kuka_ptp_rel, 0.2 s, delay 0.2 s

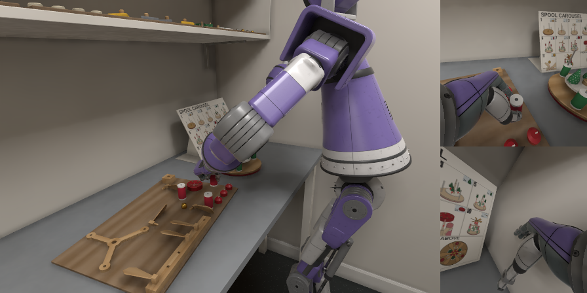R joints -63 132 30 108 25 -79 140, 490 -400 172, 27 -32 -91, 59 -69 42, 96, tips 15 -12 123, 21 106 124, 4 106 125, -13 107 122. L joints 39 65 -70 110 13 -21 95, 393 173 62, 4 -55 -83, -100 -7 0, 13, tips 15 -26 124, 15 -64 126, 7 -44 68, -10 -40 60. Torso joints 520. Base. Camera -135 899 501, 53 -78 -33, -84 -54 -4

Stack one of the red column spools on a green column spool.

R: PTP_REL {A1 0.43, A2 -0.20, A3 -0.02, A4 0.27, A5 -0.04, A6 -0.11, A7 -0.11}
L: PTP_REL {A1 9.19, A2 0.72, A3 -5.75, A4 5.33, A5 6.18, A6 -3.75, A7 -3.58}
L: GRIP(0.0)
L: SET_middle({middle_x 0.1, middle_y -0.1, middle_z -2.4})
L: SET_ring({ring_x 0.0, ring_y -0.8, ring_z -1.5})
SET_torso({t1 -1.0})
